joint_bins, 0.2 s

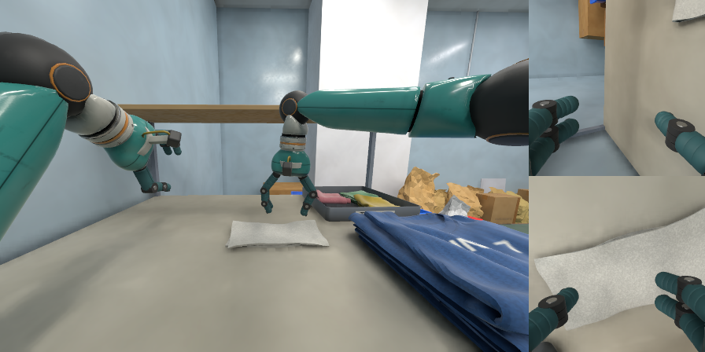R joints 92 41 -55 76 72 -91 -23, 613 -108 90, 13 4 -99, 28 96 8, 70, tips 0 -44 145, 12 43 147, -12 43 146. L joints 49 8 1 124 1 -88 9, 605 164 196, 88 -10 -46, -46 5 -89, 69, tips 0 44 145, 12 -42 147, -12 -43 147. Torso joints 424. Base. Head -6 9. Camera 194 -9 236, 98 -10 -15, -10 -99 0

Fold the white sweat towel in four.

134 115 125 99 135 125 97 141 128 128 128 128 128 128 128 128 128 129 130 131 128 128 130 128 141 128 128 128 128 128 128 128 128 128 128 128 128 128 128 128
